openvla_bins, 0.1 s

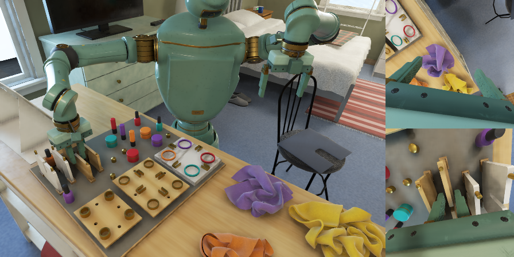R -368 91 808, -4 81 58, -65 42 -64, 22. L 265 -109 759, -5 81 58, 99 -2 11, 110. Camera 634, 5 -81 -58

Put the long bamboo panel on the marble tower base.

128 129 129 129 128 128 0 128 128 128 128 128 128 255
